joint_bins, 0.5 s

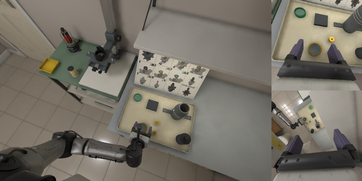R joints 125 6 -92 57 -59 100 -21, 554 18 711, 6 15 -99, 97 -23 2, 94. L joints 7 20 -74 112 -42 -84 -100, 320 29 84, 81 6 -59, 8 -100 0, 74. Torso joints 631. Base. Head 24 66. Camera 214 24 817, 37 17 -91, 41 -91 0

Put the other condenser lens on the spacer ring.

128 128 128 128 128 128 128 255 129 126 129 104 129 147 142 191 128 128 128 128 128 128
